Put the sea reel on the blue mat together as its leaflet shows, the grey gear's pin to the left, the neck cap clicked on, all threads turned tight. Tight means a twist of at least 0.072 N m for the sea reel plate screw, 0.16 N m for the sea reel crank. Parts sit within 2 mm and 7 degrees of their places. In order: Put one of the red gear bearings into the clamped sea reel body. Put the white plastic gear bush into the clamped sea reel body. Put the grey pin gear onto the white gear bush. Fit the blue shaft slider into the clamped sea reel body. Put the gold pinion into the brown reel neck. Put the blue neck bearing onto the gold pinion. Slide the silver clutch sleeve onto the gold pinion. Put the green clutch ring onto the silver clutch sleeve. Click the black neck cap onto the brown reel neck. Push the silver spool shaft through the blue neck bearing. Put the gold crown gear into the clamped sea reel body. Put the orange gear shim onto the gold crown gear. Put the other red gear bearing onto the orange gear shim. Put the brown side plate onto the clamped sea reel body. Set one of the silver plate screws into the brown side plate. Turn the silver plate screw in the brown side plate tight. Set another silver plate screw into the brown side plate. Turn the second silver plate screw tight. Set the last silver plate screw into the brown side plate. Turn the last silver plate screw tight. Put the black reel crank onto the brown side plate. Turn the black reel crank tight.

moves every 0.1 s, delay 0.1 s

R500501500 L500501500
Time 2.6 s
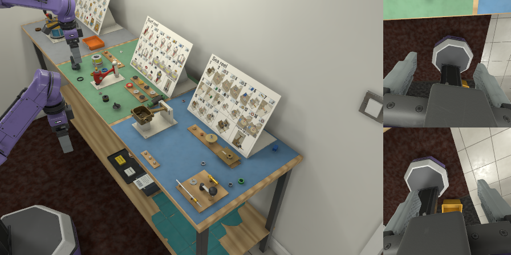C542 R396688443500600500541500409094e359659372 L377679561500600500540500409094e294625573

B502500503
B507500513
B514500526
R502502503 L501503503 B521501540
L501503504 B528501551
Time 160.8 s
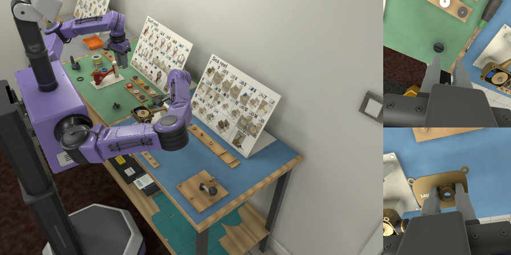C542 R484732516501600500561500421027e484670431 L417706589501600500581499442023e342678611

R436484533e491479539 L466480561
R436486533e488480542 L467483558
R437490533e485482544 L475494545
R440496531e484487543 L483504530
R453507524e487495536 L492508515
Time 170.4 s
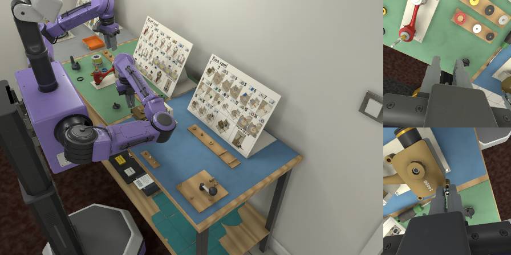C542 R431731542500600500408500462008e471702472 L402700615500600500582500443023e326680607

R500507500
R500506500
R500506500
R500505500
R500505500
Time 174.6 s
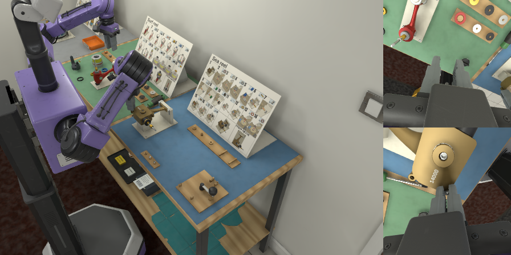C542 R431735542500600500472500404007e454640473 L402700615500600500582500443023e326679607

hold
R500501500500499500510
R500501500500499500508
R500502500500498500500
R500502500500479500500
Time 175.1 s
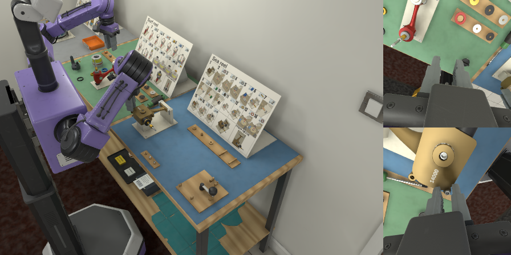C542 R431735542500600500472500404015e455640473 L402700615500600500582500443023e326679607

R499501501500455500500e519517497
R499501500500436500500
R500501500500430500500e527529495
R501501500500429500500
R500501500500429500500e522531496
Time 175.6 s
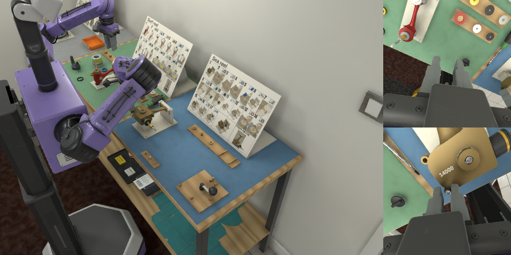C542 R431735542500600500547500412015e464650471 L402700615500600500582500443023e326679607

R500501500500428500500
R500502500500428500500e518532497
R500502500500428500500
R501502500500429500500e513531498
R500501500500429500500e511530497
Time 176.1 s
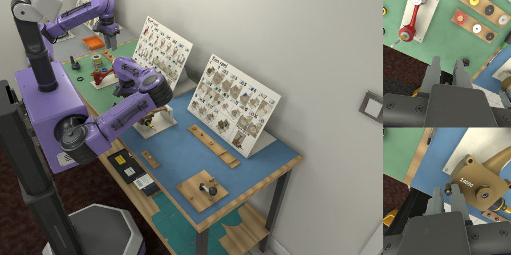C542 R431735542500600500600500505015e471664471 L402700615500600500582500443023e326679607

R500501500500429500500
R500501499500428500500e506529500
R500502500501428499500
R500502499501428500500e504531500
R500502500500428500500e502531501
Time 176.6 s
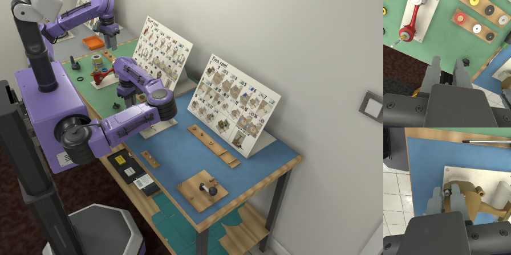C542 R431735542500600500549500587015e474675470 L402700615500600500582500443023e326679607

R500501499500428500500
R500502500500429499500e499527501
R500501500501429499500e498526501
R500502500500428500500e496529502
R500501500500428500500
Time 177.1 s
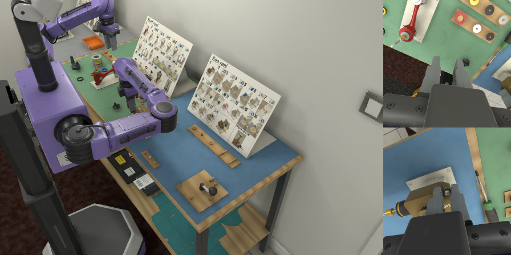C542 R431735542500600500443500582015e474689471 L402700615500600500582500443023e326679607

R500502500500428500500e493527503
R500502499501429500500e492528502
R500502499500430500500
R500501499500449500500e493517503
R500501500500472500500
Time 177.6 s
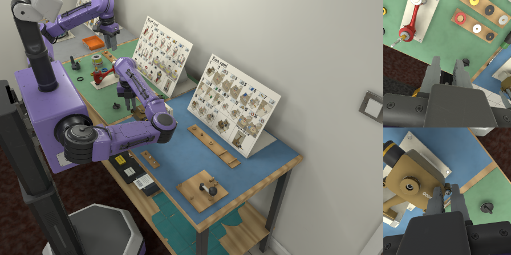C542 R431735542500600500401500485015e471702471 L402700615500600500582500443023e326679607

hold
hold
R500501500
R500501500500501499485
hold
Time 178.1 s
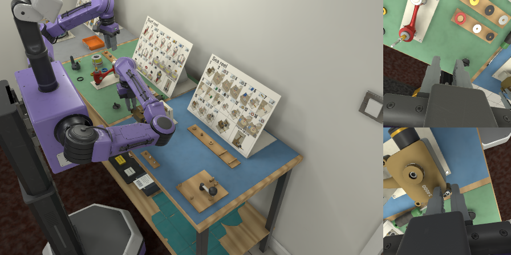C542 R431735542499600500408499461015e470705472 L402700615500600500582500443023e326679607

hold
hold
R500501500500502500500
R500501500500520500500
R500501500500544500500e507482498
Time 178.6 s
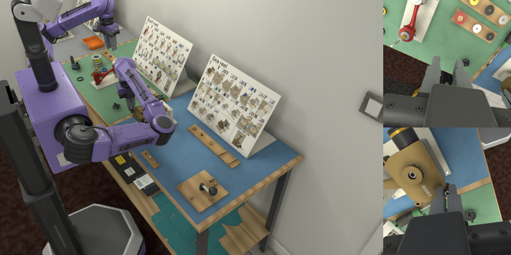C542 R431735542500600500405500467008e471704472 L402700615500600500582500443023e326679607

R500501500500563500500
R500501500500570500500e508472498
R500501500500572500500
R500501500500572500500e506469498
R500501500500572500500e504470499
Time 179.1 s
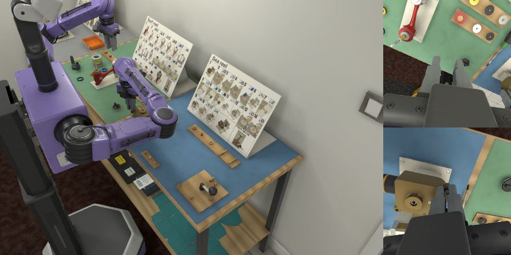C542 R431735542500600500425500566008e474692471 L402700615500600500582500443023e326679607

R500501500500572500500
R500501500500572500500e500468501
R499501501500572500500
R499501501499571500500e498469500
R499501501500571501500e496469501
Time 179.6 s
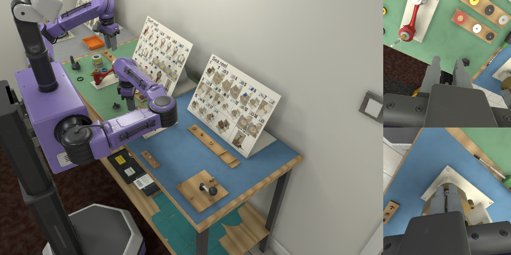C542 R431735542500600500516500599008e475681470 L402700615500600501582501443023e326680607

R499501501500571501500e496470499
R499500501500572500500e494469500
R499500501500572500500
R499500501500572500500e490468501
R499500501500572500500
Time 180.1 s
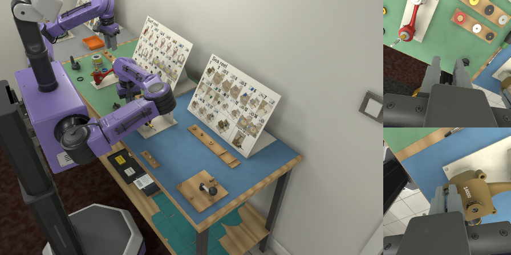C542 R431735542500600500596500529008e473667470 L402700615500600500582500443023e326679607

R499500501500572500500e486469501
R499500501500572500500
R499500501500571500500e483469501
R499500501500571500500
R499500501500571500500e479470502
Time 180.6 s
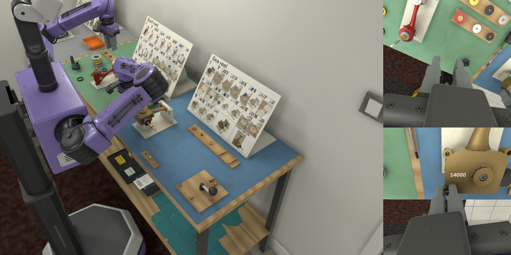C542 R431735542500600499568499426008e466653471 L402699615500600500582500443023e326680607

R499500501500572500500
R499500501500570500500e474472502
R499500501500552500500
hold
R499500501501508500500
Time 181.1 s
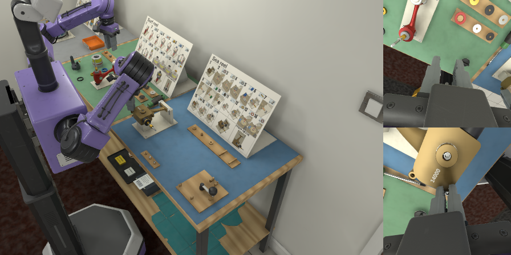C542 R431735542500600499475499403008e456641473 L402700615500600500582500443023e326679607

hold
hold
R499500501500499500510
R499500501500499500507
hold
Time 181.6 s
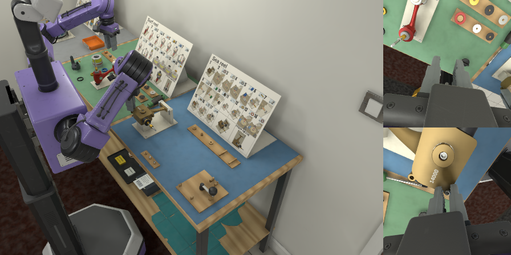C542 R431735542500600500472500404015e454640473 L402700615500600500582500443023e326679607

hold
R501501499500498500500
R501501499500480500500e510508497
R500501500500456500500
R500502500500436500500e526526496
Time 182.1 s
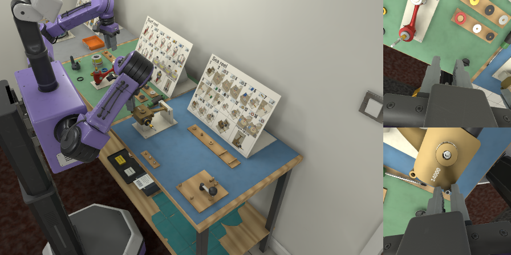C542 R431735542500600500485500401015e455640473 L402700615500600500582500443023e326679607

R501501500500429500500
R501501500501428500500e525531496
R501501500501429500500e522530496
R500502499500429500500e520532497
R500502499500429499500
